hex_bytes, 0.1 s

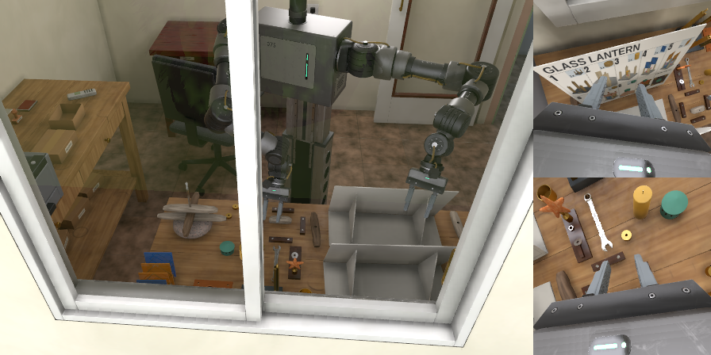R 4 1232 1252, -15 82 -55, -96 0 27, 43. L 450 997 1042, -26 86 -44, -86 0 51, 52. Base. Camera 1323, -1 64 77, 100 1 0

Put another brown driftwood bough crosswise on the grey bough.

7EF7D680981D8157D4A3E800800800800800800860800800800
